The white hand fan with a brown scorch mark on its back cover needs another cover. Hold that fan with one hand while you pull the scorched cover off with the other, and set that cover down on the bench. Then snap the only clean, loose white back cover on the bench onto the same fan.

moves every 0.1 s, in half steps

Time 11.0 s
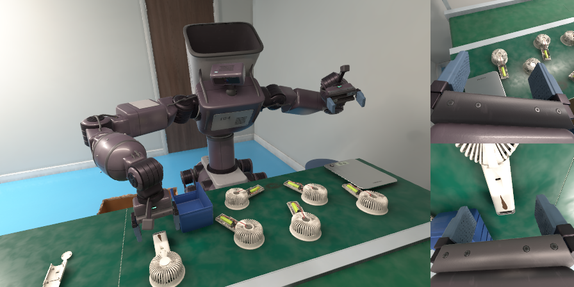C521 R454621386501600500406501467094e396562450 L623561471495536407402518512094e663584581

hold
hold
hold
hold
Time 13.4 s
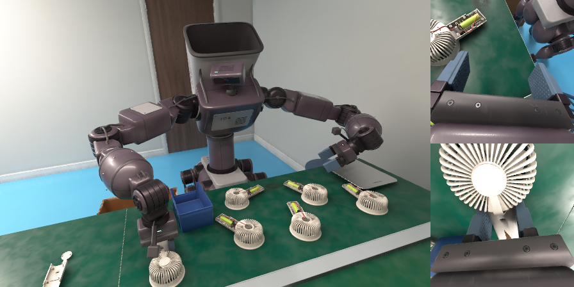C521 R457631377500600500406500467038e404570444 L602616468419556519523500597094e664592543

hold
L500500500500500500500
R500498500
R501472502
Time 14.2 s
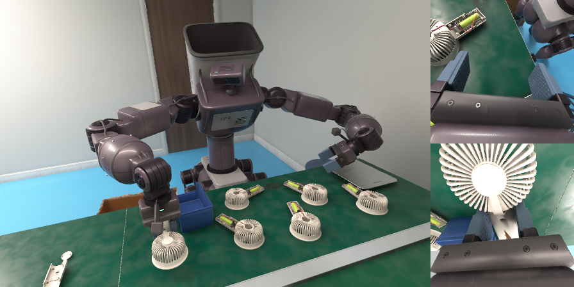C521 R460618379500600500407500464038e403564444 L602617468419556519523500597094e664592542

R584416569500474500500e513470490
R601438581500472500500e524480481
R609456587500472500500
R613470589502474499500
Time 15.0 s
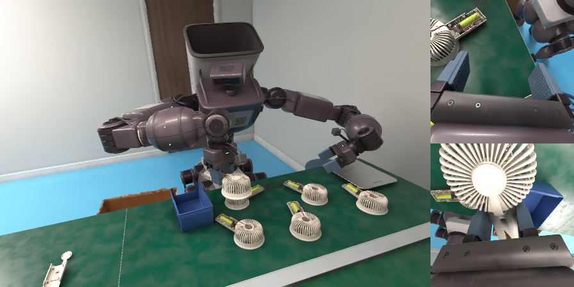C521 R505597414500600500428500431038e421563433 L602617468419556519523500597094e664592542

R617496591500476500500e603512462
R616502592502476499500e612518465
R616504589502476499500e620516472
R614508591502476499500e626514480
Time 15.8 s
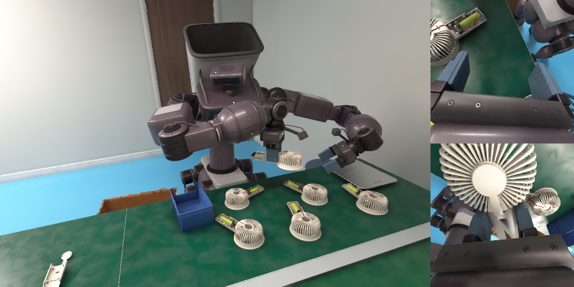C521 R550600449499600500454500411038e472568425 L602617468419556519523500597094e664592542

R609540587500476497500
R601560581499474498500
R591580571500476500500
R569598552502482499500
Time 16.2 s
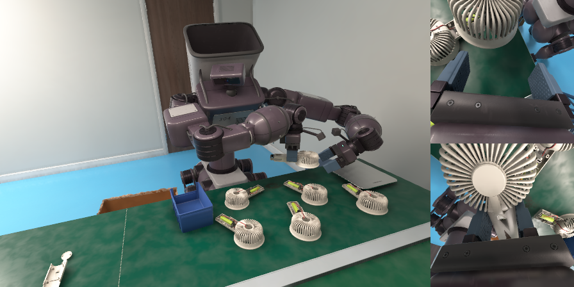C521 R574612469499600500472499404038e496574433 L602617468419556519523500597094e664592542

R544604534502490499500
R521590514
R508568504
R502538499
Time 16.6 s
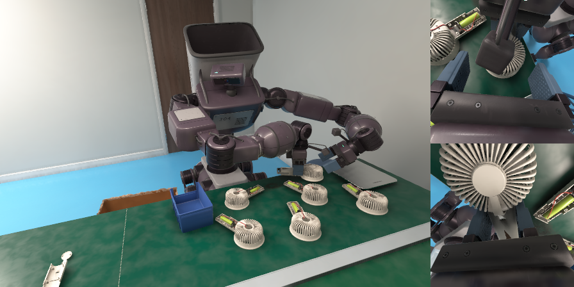C521 R581629473499600500477500403038e502584437 L602617468419556519523500597094e664592542

hold
R499504498500498500500
hold
R499504498500500500500
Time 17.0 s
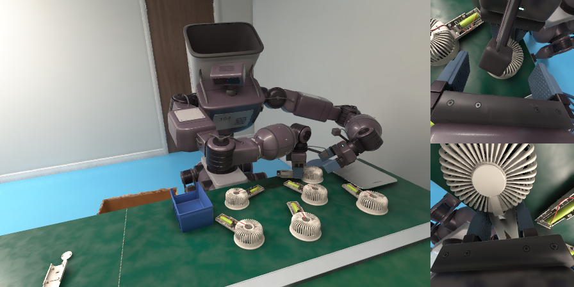C521 R581632473500600500477500403038e502585437 L602617468419556519523500597094e664592542

hold
L498500501
L482512506
L461528512
L446540519
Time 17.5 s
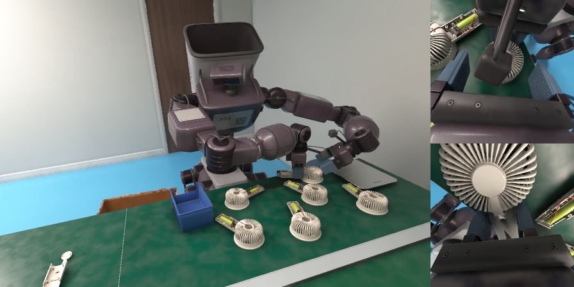C521 R581632473500600500477500403038e502585437 L598619469419556519523500597094e663594543

L445542520500498500492
L451540518
L463538514
L479528509
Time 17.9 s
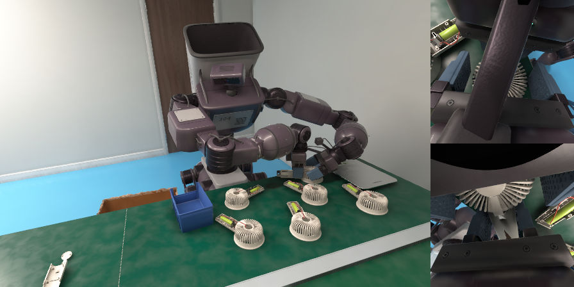C521 R581632473500600500477500403038e502585437 L588628473419556518522500597086e661600544

L492518503
L500510500
L500508500500500500460
L500508500500500500460
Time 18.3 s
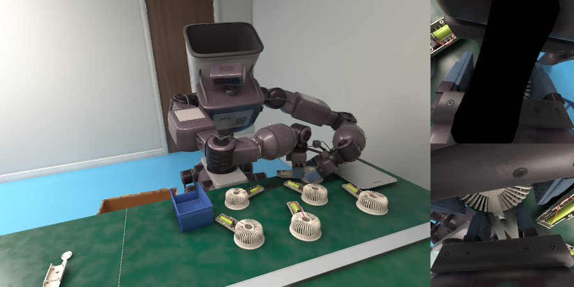C521 R581632474500600500478500403038e502585438 L587630473419556518522501597082e661601544

L498506501503500500490
L498506501503500500490
L498508501503500500490
L498510501
L497516502
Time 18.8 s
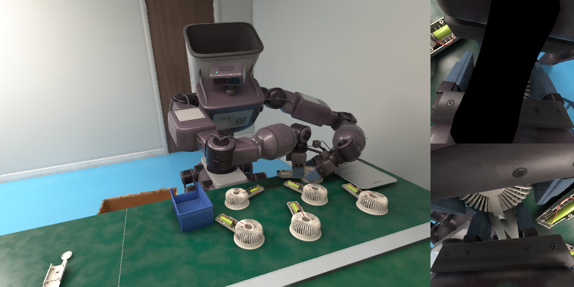C521 R581632474500600500478500403038e502585438 L587630474419556518522501597081e661601544

L496520501
L494524502
L494526502
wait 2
R500500497 L494528502
R500498500500500500500 L494530502
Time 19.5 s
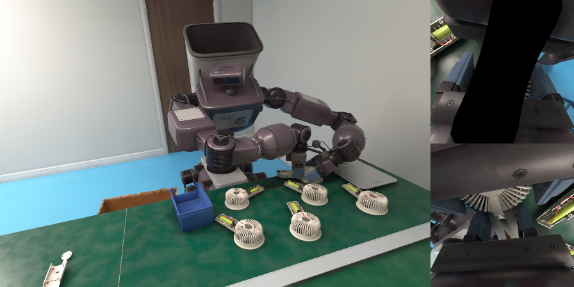C521 R580632474500600500478500403038e502585438 L587630474419556518522501597081e661601544

R500494500 L494532502
R502492499 L494534502
R502488499
R502486499
R502482499
R502480499500500497500
hold
R503478498
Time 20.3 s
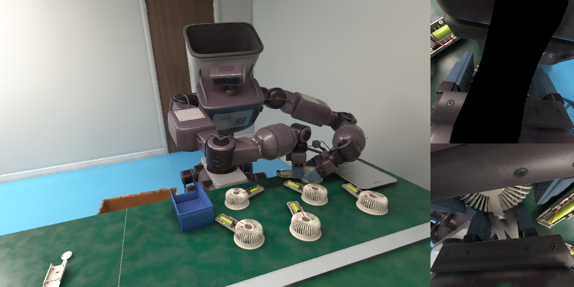C521 R580632474500600500477500403038e502585437 L587630474419556518523501597081e661601544

hold
R504476499
hold
hold
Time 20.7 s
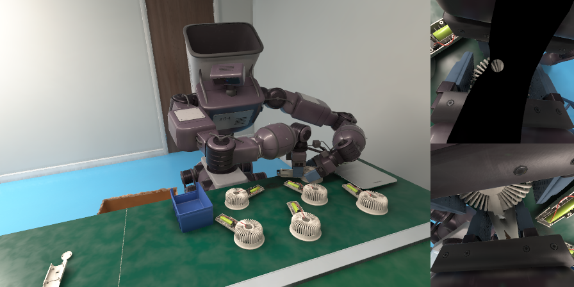C521 R580631474500600500478500403038e502584437 L587630474419556518523501597082e661601544

R504478499
hold
hold
R503478500
hold
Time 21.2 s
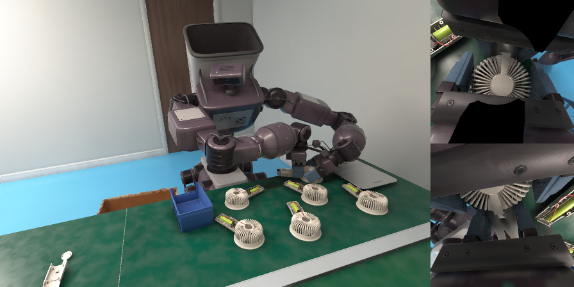C521 R581631474500600500478499403038e502584437 L587629474420557518523501597082e661601544

hold
R504478499
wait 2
R503478498500500497500
hold
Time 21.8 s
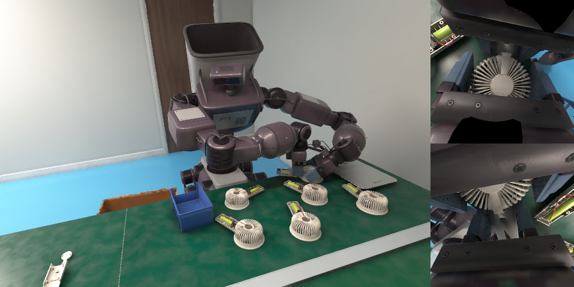C521 R581630474500600499478499403038e502584437 L587629474419556518522501597082e661601544

R503478498
R503478500
R503478500
hold
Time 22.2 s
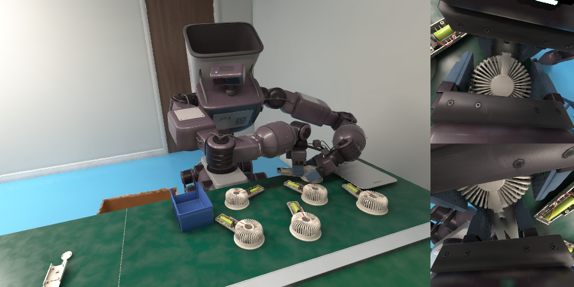C521 R581629474501600499478499403038e502583437 L587629474419556518522501597082e661601544

R502480499
hold
R502480499
R502480499
R502480499
R502480499
R502480499
R502478499
